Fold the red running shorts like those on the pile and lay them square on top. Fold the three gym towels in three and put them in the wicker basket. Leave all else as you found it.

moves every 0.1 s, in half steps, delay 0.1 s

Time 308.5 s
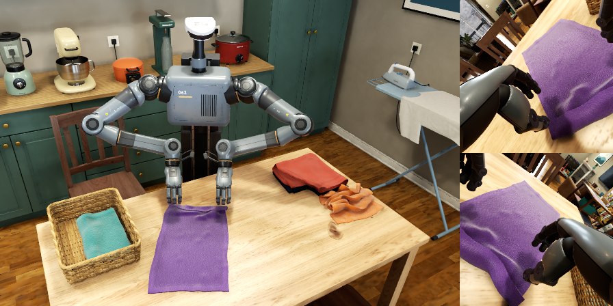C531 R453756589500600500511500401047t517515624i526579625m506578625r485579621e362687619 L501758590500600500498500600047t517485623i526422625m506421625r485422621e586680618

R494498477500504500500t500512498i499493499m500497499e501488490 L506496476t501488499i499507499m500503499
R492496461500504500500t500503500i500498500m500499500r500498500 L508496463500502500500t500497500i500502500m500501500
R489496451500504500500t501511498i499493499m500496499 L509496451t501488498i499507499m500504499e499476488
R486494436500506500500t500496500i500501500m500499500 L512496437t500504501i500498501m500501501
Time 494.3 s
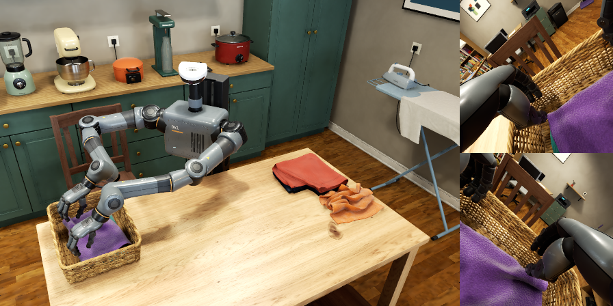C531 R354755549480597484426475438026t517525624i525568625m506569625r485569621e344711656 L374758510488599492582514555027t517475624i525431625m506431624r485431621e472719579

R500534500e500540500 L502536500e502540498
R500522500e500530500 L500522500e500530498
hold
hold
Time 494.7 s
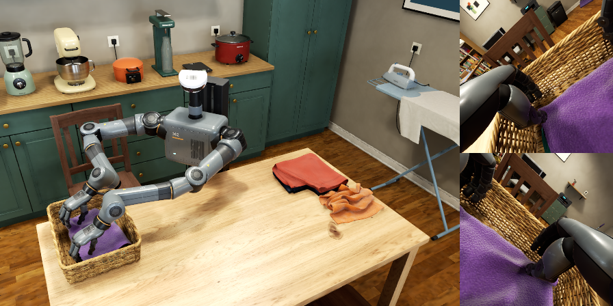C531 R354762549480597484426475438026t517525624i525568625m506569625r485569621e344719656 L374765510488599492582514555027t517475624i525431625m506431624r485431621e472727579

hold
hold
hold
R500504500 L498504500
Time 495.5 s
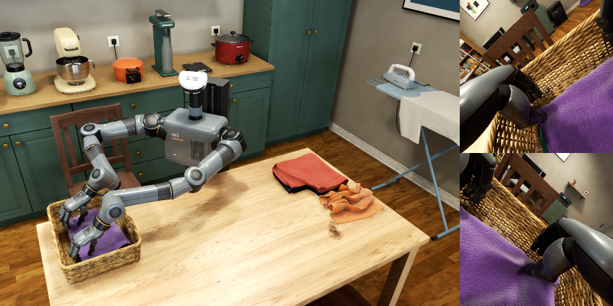C531 R353764549480597484426475438026t517525624i525568625m506569625r485569621e344720656 L374767510488599492582514555027t517475624i525431625m506431624r485431621e471727580

R494518495 L494518499
R496520498 L496518500
R500522500 L498518500
R502518500 L500518500
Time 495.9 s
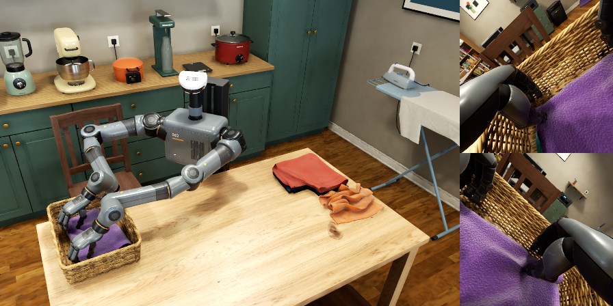C531 R352767548480597484426475438026t517526624i525568625m506569625r485569621e344722656 L372770509488599492582514555027t517475624i525431625m506431624r485431621e468727582

R500516500 L500516500
R500512500t500499500 L502514500
R500510500 L500510500
hold
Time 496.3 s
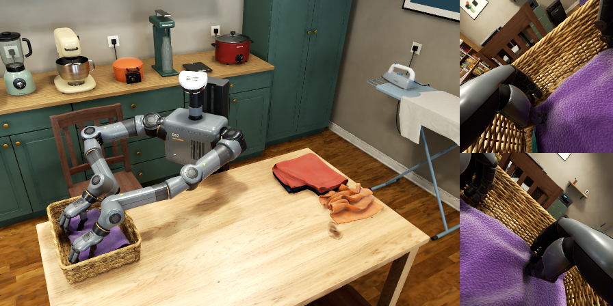C531 R352771548480597484426475438026t517526623i525568625m506569625r485569621e345723655 L372773510488599492582514555027t517475624i525431625m506431624r485431621e467727583

hold
Rt499497501
hold
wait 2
R500504500t500501500i500496500m500496500r500497500 L502506500t500497500i500504500m500503500r500502500
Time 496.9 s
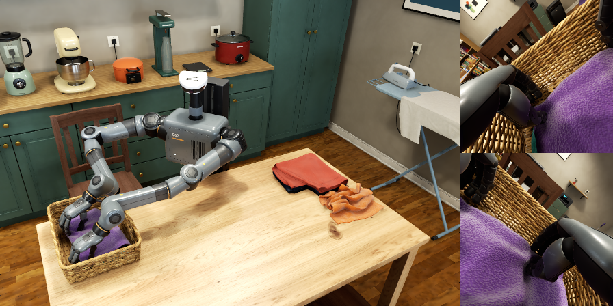C531 R352771548480597484426475438026t517526624i525568625m506569625r485569621e345724655 L373773510488599492582514555027t517475624i525431625m506431624r485431621e467727583

R502504502t500504500i499494500m500494500r501494500 L504506502t500495500i499506500m500505500r500505500
R504506502t500504500m500494500 L506504503t500495500i499507500
R502506502t500504500i499494500m500494500r501494500 L506504503t500496500i499507499m500505500r500505500
R502506502t500504500i499494500m500494500r501494500 L506504503t500496500i499507499m500505500r500505500
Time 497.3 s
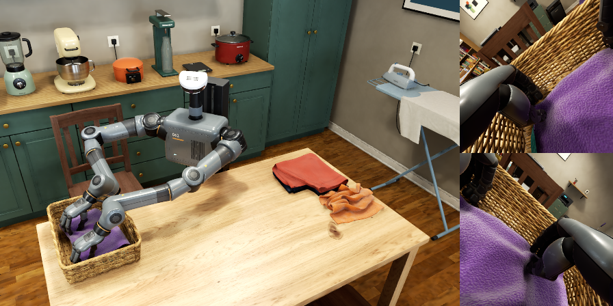C531 R353771548480597484426475438017t517530624i525563625m506564625r486564621e345724656 L373774510488599492582514555019t517471624i525437625m506435624r486435621e470729582

R502504502t500504500i499494499m500494499r501494500 L506506501t500496500i499506500m500505500r500505500
R502504502t500504500i499493499m500493499r501494499 L506504503t500496500m500505500r500505500
R502506502t500504500i499494500m500494500r501494499 Lt500496500i500505500m500505500r500505500
Rt500505500m500494500r501494500 L504504500t500496500i499507499m500505500r500505500
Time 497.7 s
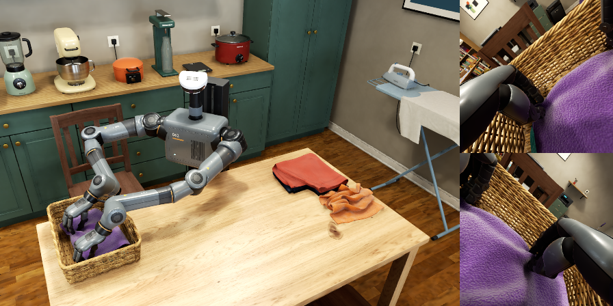C531 R353771549480597484426475438007t517534624i524557625m506557625r487557621e345724656 L374773511488599492582514555007t517466623i524443625m506441625r486441621e473732580

Rt500505500i499494499m500494499 Lt500496500i499507499m500505500r500505500
R500506502500500500500t500506500i499493499m500493499r500495500 L502506498500500498500t500496500i499507499m500506500r500505500
R500506500t501508498m500496498r500495499 L502506498t500495500m500506499r500505500
R500506500t502522492i499486495m500492496 Lt500493500m500507499r500505500
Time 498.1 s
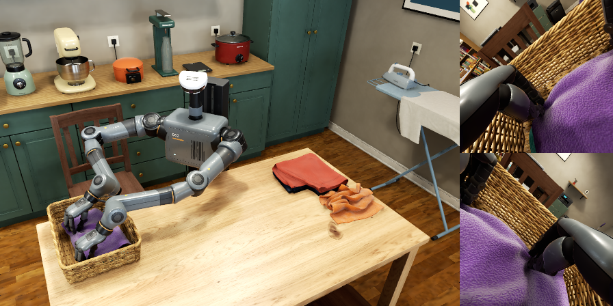C531 R353771549480597483426474438002t517535625i524553626m506553626r487551622e345724656 L375774511488599492582514555001t517464624i524448625m506445626r487447621e473732580

Rt504534485i498479491m500488494 Lt501490497i500505498m500505497
Rt505538481i498477489m500487493 L502504498t503477491i499512495m500510495
Rt505537482 Lt505465484i499518492m500514493
Lt505463482i499517491m500515493
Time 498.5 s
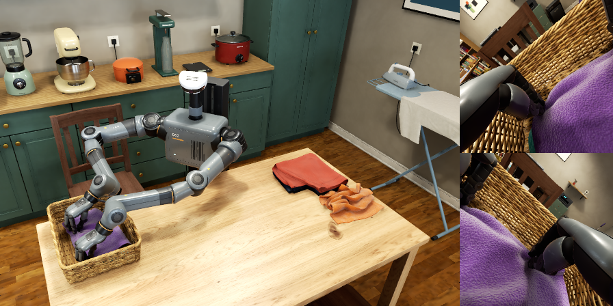C531 R353771549480597483426474438000t516536624i524551625m506552626r487548621e345724656 L375774511489599492582514555000t516462624i523454623m506446626r487452621e473732580

hold
R500506502 L500502500
hold
R500504502 Lm500516492
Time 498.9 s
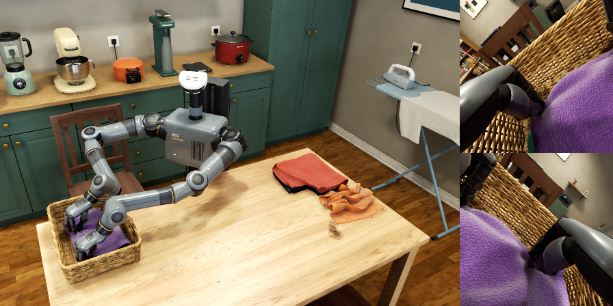C531 R353772549480597483426474438000t516537624i524552625m506552626r487548621e345724656 L375774511489599492582514555000t515461624i523454623m506446627r487452621e473732580

R500500502 L500498498
R502494502 L502490500
R504488502502500498500 L504482500
R504480502502500496500 L506478503
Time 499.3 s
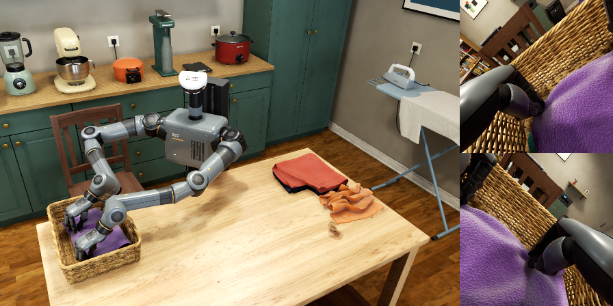C531 R353771549480597483426474438000t516537624i524552625m506552625r487548621e344724656 L375773511489599492582514555000t515461624i523454623m506446627r487452621e474732579

R506470503502500496500 L506470505
R508464503502500496500e498478500 L508464505
R510464505502500496500 L508462505
R510464505504500496500 L510464505502500498500
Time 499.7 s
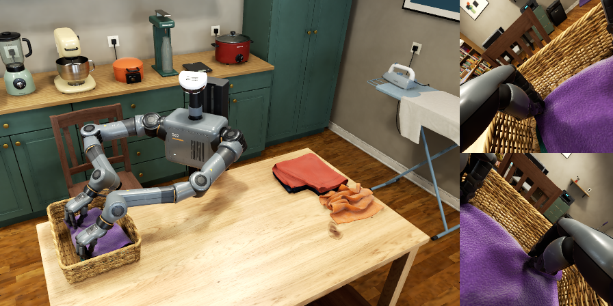C531 R355764550483598485425478437000t516537624i524551625m506551625r487548621e344721656 L376766512489599492582514555000t515461624i523454623m506446627r487452621e477732577

R512464505504500496500 L512466505
R512464505505500494500 L511464507502500498500
R511464507 L513466507
R514464505502500496500 L513464507502502496500
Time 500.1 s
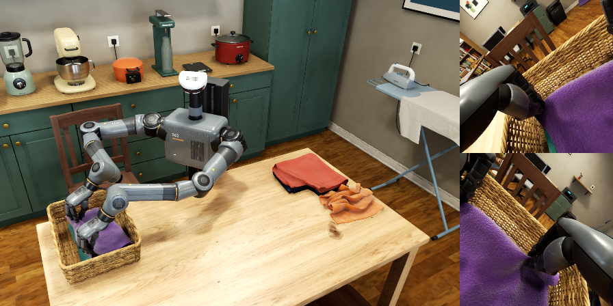C531 R357757551486598488425482437000t515537624i524551625m506551625r487548621e344717656 L379759513490599493582512556000t515461624i523454623m506446627r487452621e479730575

R513466507505500494500 L513466507
R513466507505500494500 L513466507500500498500
R513470507 L513472507500498498500
R514474505502500498500 L511478507502500498500
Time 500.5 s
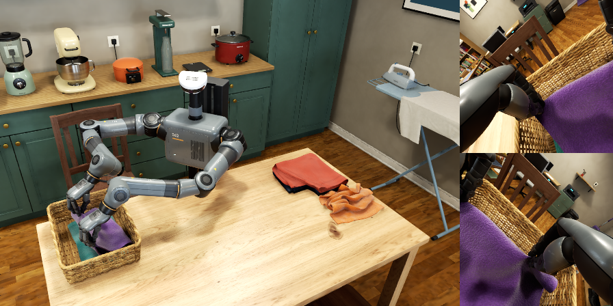C531 R360750553489599491424486436000t515537624i524551625m506551625r487548621e344715656 L382751515492599494583510555000t515461624i523454623m506446627r487452621e481729574

R510482503502500498500 L510482505
R506488503502500498500 L508488503
L504494502500500498500
hold
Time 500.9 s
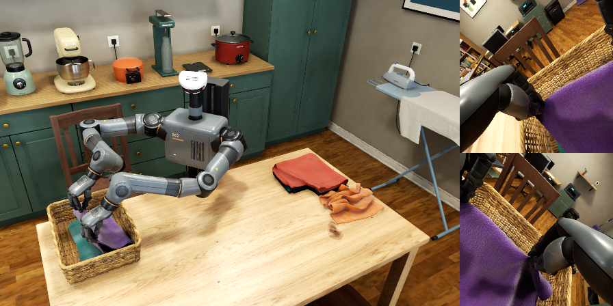C531 R362747553490599492424488436000t515537624i524551625m506551625r487548621e344713655 L383748516492600495583509555000t515461624i523454623m506446627r487452621e483728572

R500500500
hold
hold
hold
R502498500
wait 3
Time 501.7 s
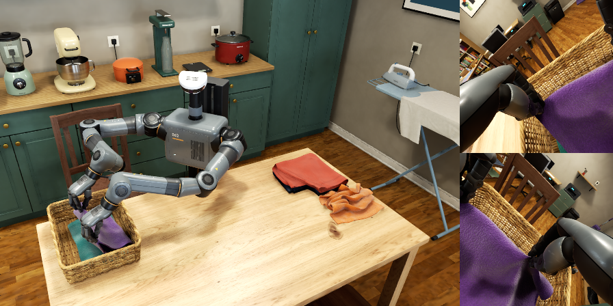C531 R362746553490599492424488436000t515537624i524551625m506551625r487548621e344713655 L384748516493600495583509555000t515461624i523454623m506446627r487452621e483728573

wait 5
R500500500
hold
hold
R504494500500500498500 L504494500
R508488501 L508486501
R512478503500500498500e502488496 L512478503
R516472503502500498500e503480494 L514474503502500500500
R520466506502500496500e503482490 L520468504502500498500e515484489
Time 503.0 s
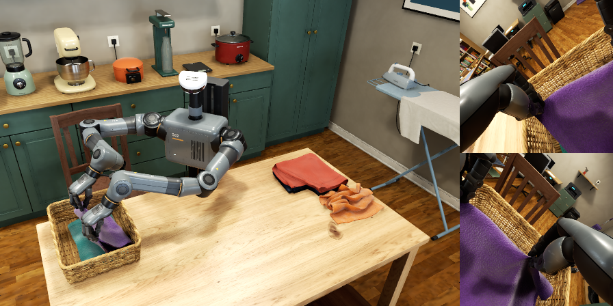C531 R363744554492599493424489436000t515537624i524551625m506551625r487548621e344712654 L385746516493600495583509555000t515461624i523454623m506446627r487452621e484727572

R522462506502500496500 L522462506
R524458504502500496500 L524456506500500498500
R524460504504500496500 L523460508502500498500
R522464504 L522464506
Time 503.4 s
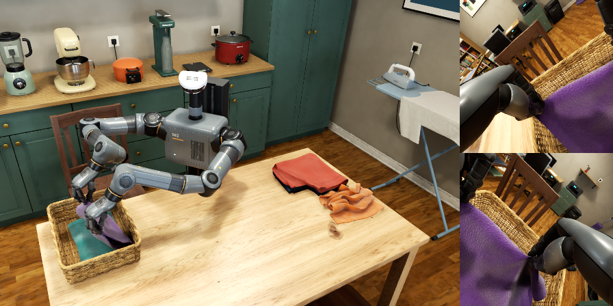C531 R368736555494600494423492436000t515537624i524551625m506551625r487548621e345709652 L389738517494600496583507555000t515461624i523454623m506446627r487452621e487724570

R518470504502500498500 L518470504502500498500
R512476503 L512478503
R508484503502500498500 L508484503500500498500
hold
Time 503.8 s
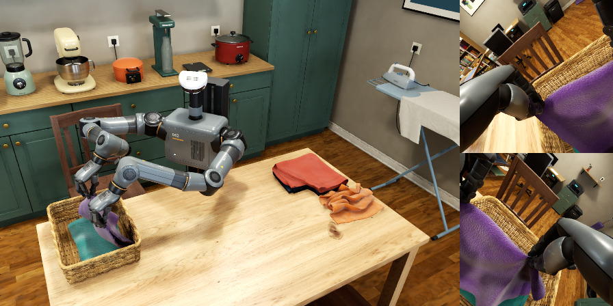C531 R372730556495600496423494436000t515537624i524551625m506551625r487548621e346707650 L393732518495600497583506555000t515461624i523454623m506446627r487452621e489722569

R502498500
hold
hold
hold
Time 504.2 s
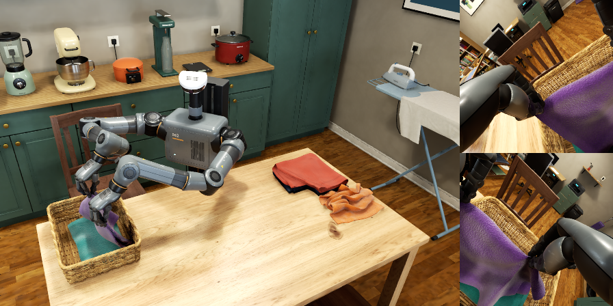C531 R372729556496600497423495436000t515537624i524551625m506551625r487548621e347706649 L393731518496600497583505556000t515461624i523454623m506446627r487452621e489722569

hold
R500498500
R500496500 L502496500
R500488500e500486502 L502488500e500488500
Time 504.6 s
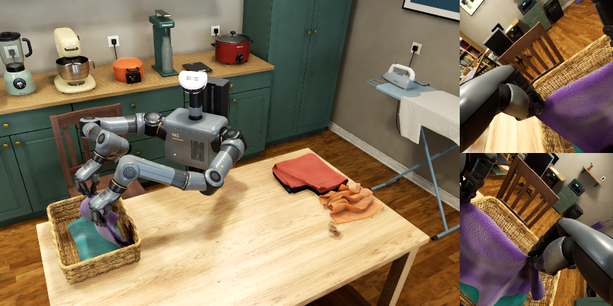C531 R372729556496600497423495436000t515537624i524551625m506551625r487548621e347706649 L393731518496600497583505556000t515461624i523454623m506446627r487452621e489722569

R500480500e500476502 L500478500e500478500
R500470502e500470502 L500470502e500470500
R502466502e500466502 L502466500e500466500
R502456500e500458500 L500458500e500458500
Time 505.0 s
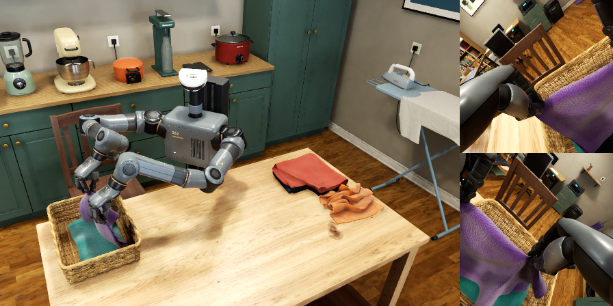C531 R372725556496600497423495436000t515537624i524551625m506551625r487548621e347702649 L394726518496600497583505555000t515461624i523454623m506446627r487452621e489718569

R500450500e500456500 L500452500e498454500
R500448500e500456500 L500448500e498452500
R500452500e500458500 L502452500e498456500
R500458500e500460500 L500458500e500458500
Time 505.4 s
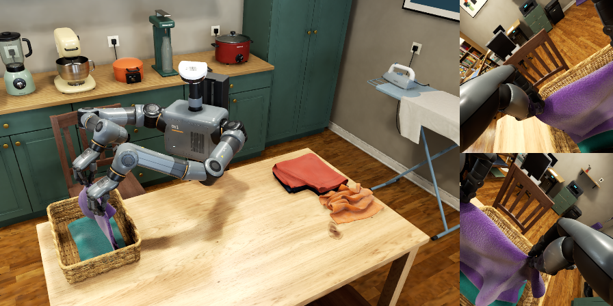C531 R372716556496600497423495436000t515537624i524551625m506551625r487548621e347693649 L393718518496600497583505556000t515461624i523454623m506446627r487452621e489708569

R500462500e500462502 L500462500e500462500
R500468500e500466502 L500468500e500468500
R500470500e500470500 L500470502e500470500
R502468502e500468500 L500468502e500468500
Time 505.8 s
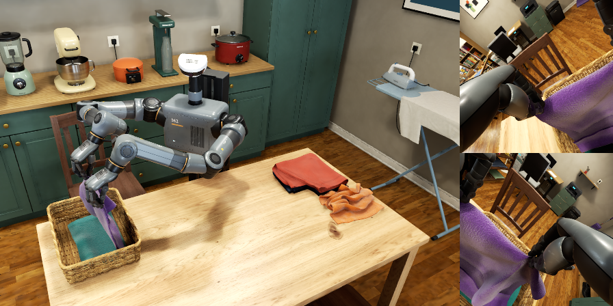C531 R372706556496600497423495436000t515537624i524551625m506551625r487548621e347684649 L394708518496600497583505556000t515461624i523454623m506446627r487452621e489700569

R502464502e500466500 L500464500e500464500
R500464500e500466500 L502464500e500466500
R500464500e500466500 L502464500e500466500
R500466500e500466500 L500466502e500466500
